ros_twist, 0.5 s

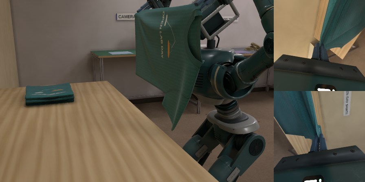R 269 -320 1311, 82 0 -57, 57 0 82, 4. L 280 314 1316, 81 0 -58, -58 0 -81, 4. Base. Camera 784 1180 1269, -30 -92 -24, -95 31 -1

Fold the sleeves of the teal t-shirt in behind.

right_twist: {linear: {x: 0.000, y: 0.000, z: 0.000}, angular: {x: 0.00, y: 0.00, z: 0.00}}
right_gripper: {position: 0.002}
left_twist: {linear: {x: -0.001, y: 0.000, z: 0.000}, angular: {x: 0.00, y: 0.00, z: 0.00}}
left_gripper: {position: 0.001}
cmd_vel: {linear: {x: 0.000, y: 0.000}, angular: {z: 0.000}}
